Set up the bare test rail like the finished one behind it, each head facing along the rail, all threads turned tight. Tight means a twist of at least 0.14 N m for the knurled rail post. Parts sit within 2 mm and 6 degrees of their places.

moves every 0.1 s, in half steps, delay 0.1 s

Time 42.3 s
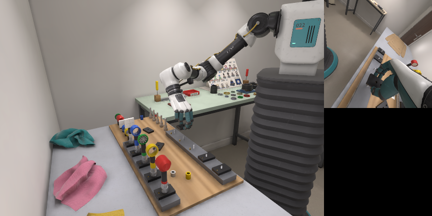C519 R521587436500600500543500410029t515522624i524565626m506566625r490542556l478542551e561542516

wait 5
R502498499
hold
hold
hold
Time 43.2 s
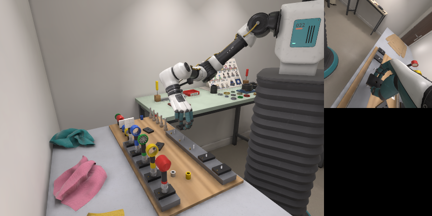C519 R521587436500600500544500410029t515522624i524565626m506566625r490542556l478542551e561543515

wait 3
R503506501
R503516501500502500500i498491497m500494498r500501500
R503534501
R502542499
R504540499
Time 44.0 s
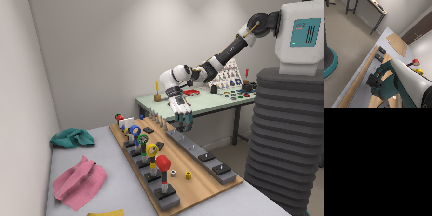C519 R521591437500600500543500410029t515522624i524565626m506566625r490543556l478542551e562544515

R502526499
R502512499
hold
hold
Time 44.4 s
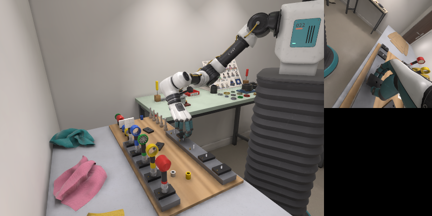C519 R521597437500600500543500410029t515522624i524565626m506566625r490543556l478542551e565547512

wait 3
R503500501
hold
R502504499
R502506499
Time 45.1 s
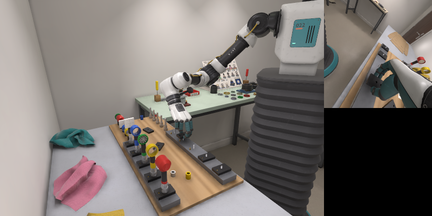C519 R521598437500600500543500410029t515522624i524565626m506566625r490543556l478542551e565547512

R502508499
R502508499
R504508499
R502508499
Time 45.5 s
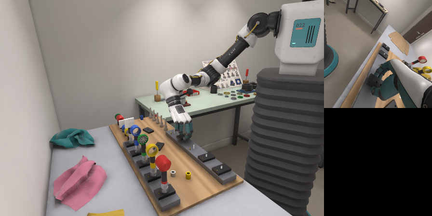C519 R521600437500600500543500410029t515522624i524565626m506566625r490543556l478542551e565548511

R502510499
R502508499
R504506499
Rt500516497
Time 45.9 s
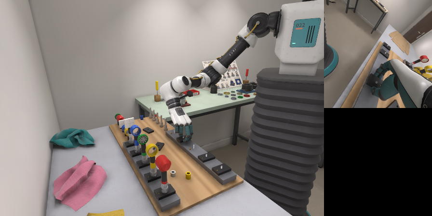C519 R521603437500600500543500410029t515522624i524565626m506566625r490543556l478542551e566549510

hold
hold
Rt501510498i500495499m500497499
Rt500502500i500499500m500499500
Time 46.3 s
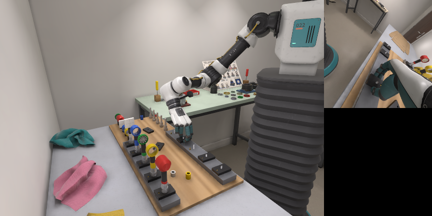C519 R521603437500600500543500410029t515522625i523565626m506566625r490543556l478542551e566549510

Rt500498500i500502500m500502500
Rt500496500i500504500m500504500
Rt501493500i500511500m500510500r500499501l500499501
Rt501487500i500518500m500514500r500499502l501498504
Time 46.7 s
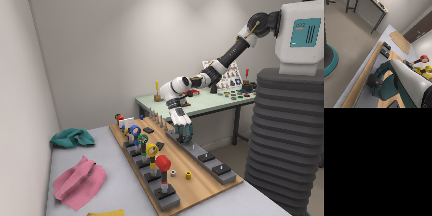C519 R521603437500600500543500410033t514519625i524567626m506568625r490543556l478542551e566549510

Rt501487499i500518499m500511500r500498506l500499503
Rt500492500i499514499m500507500r500499504l501498505
Rt500502500i499508499m500504500r500498504l500500503
Rt500505500i500498500r500498503l500500503
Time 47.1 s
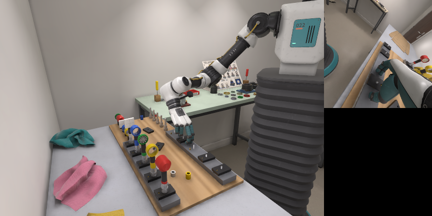C519 R521603437500600500543500410061t515507624i524586625m506580625r490541561l478540555e566549510

R502498499t500505500i501494500r500499503l500500502
Ri501496501m500499500r500501504l501499503
Rt500509500i500496501m500495500r500501501l501499501
Rt501514499i499494500m500492499r500501498l501500498
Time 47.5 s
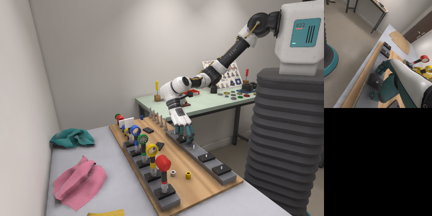C519 R521603437500600500543500410057t515511624i524583625m506582625r490540564l478540558e566549510

Rt501515499i499493500
Rt500508499i500493499m500497499r500500497
Rm500494500r500500497l501501498
R502494499t499501500l501501498
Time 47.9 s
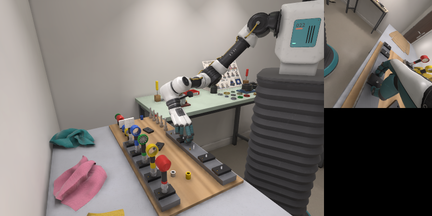C519 R521603437500600500543500410039t516523624i523579625m506575624r490540563l479540557e566549510

R502486499t499492501i500502501m500504502r500500502l500499502
R502470499t499487501i500506501m500510501l500499502
R497460503500504500500
R486462514500514500500t500495500r500500502l500500502
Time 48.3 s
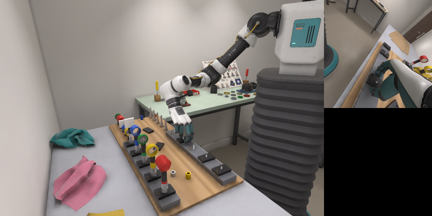C519 R521601437500600500543500410045t515517624i523578626m506576626r490540563l479539557e566548511

R468472528500530500500r500500502
R448484546500548500500r500500502
R430492561500562500500l500500501
R414496575500576500500r500500501
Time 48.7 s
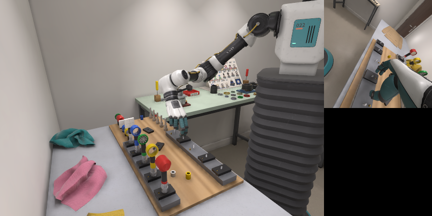C519 R517596441500600500530500405054t515512625i523581626m506581625r490540565l479539559e562542520

R403496585500586500500
R398498589501592502500
R401506586501590502500
R410522576501580502500
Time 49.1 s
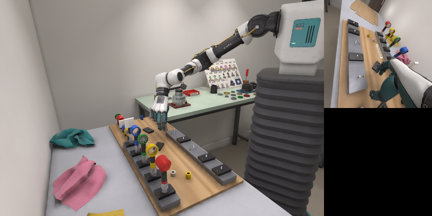C519 R496595458501600500469501405054t515512624i523581626m506581625r490540566l478539559e559529534

R426532562501566502500
R446536546501550502500
R464528532501534502500
R483516517501518502500
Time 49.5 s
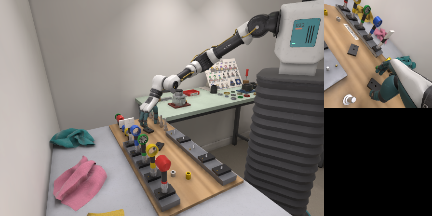C519 R480601471501600500429500429054t515512624i523581626m506581625r490540566l478539559e561532533

R494506506501510502500
R501502502
hold
R502498499
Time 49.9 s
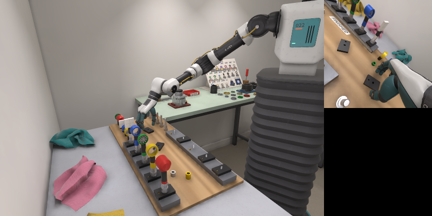C519 R477604474500600499423500436054t515512624i523581626m506581625r490540566l478539559e562535531

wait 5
R504500499t500505500i500495500m500495500
R504506499
R502516499t500505500i500495500m500495500
R502522499t500504500i500494500m500495500
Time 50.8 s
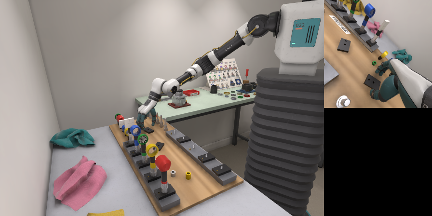C519 R478605474500600500423500436047t515515625i523578626m506578625r490540566l478539559e562536531

R503518497t500504500i500494500m500495500
R503512497t500504500i500494500m500495500
Rt500504500i500494500m500495500
R503500501t500505500i500494500m500495500
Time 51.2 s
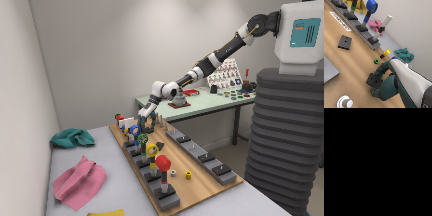C519 R477609474500600500423500436037t515520625i523571626m506572625r490540566l478539559e564539528

Ri500494500m500495500
Rt500501500i500498500m500495500
Rt500503499i500497499m500499499
Rt500509498i500495498m500498498r500500499l501500499
